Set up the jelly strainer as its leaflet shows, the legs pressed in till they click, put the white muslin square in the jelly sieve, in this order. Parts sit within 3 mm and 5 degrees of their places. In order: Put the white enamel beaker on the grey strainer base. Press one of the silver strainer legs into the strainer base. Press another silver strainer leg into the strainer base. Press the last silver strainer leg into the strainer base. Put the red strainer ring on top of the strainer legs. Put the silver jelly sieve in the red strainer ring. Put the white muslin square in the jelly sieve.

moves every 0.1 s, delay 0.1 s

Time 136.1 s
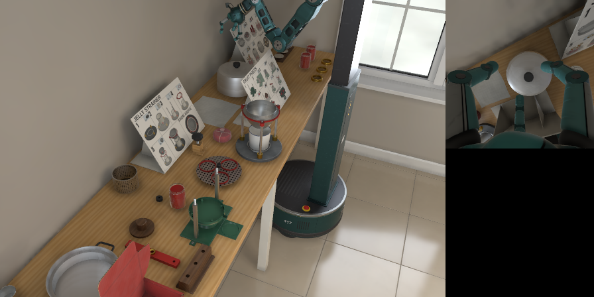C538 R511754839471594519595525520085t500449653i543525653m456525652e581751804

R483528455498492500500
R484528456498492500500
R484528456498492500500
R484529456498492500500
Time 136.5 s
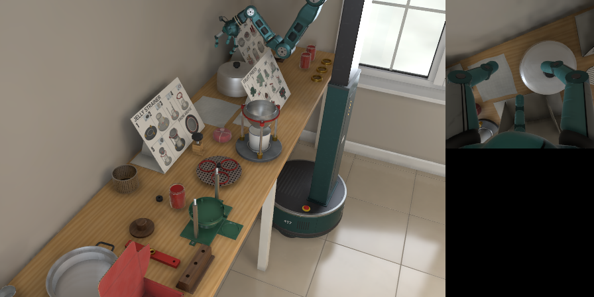C538 R503768818470595512592525531085t500449653i543525653m456525652e586756793

R484529456498492500500
R485530456498492499500
R485531457498492497500
R485532458497493495500
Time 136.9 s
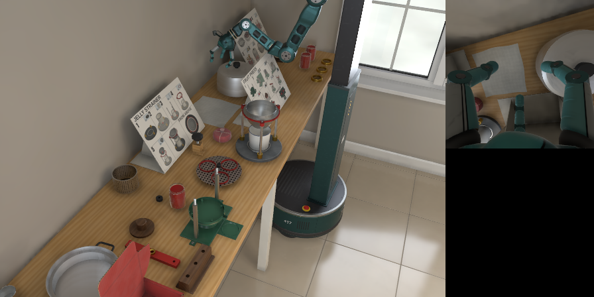C538 R497780799471595507588524541085t500449653i543525653m456525652e587757787

R484532458497494492500
R485534459497494488500
R486535461498494486500
R488537466499495487500
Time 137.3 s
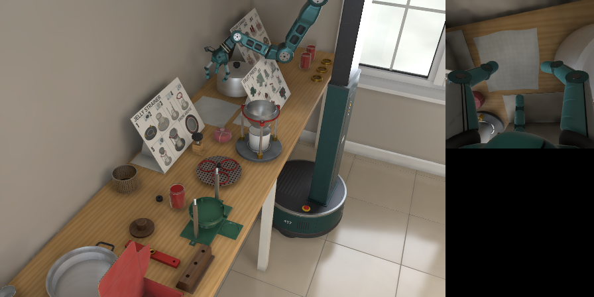C538 R491794782485599501587513548085t500449653i543525653m456525652e578753783

R491536473499497488500
R495528484499498492500
R498518493
R500511498500500499500
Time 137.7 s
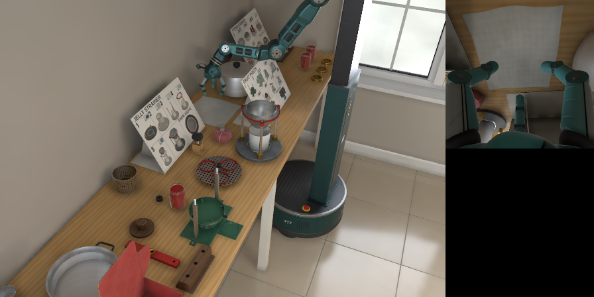C538 R488808772500600500585500552085t500449653i543525653m456525652e569749780

R500505499
hold
R500501500
hold
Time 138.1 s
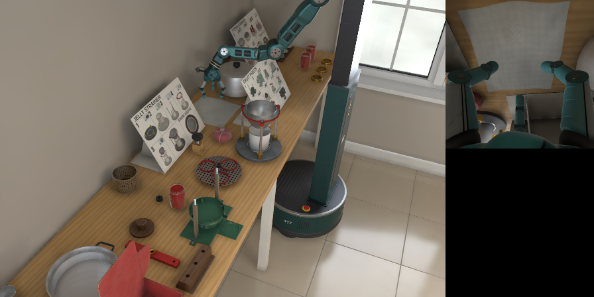C538 R488810771500600500586500552085t500449653i543525653m456525652e569748780

hold
hold
hold
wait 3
R501507507
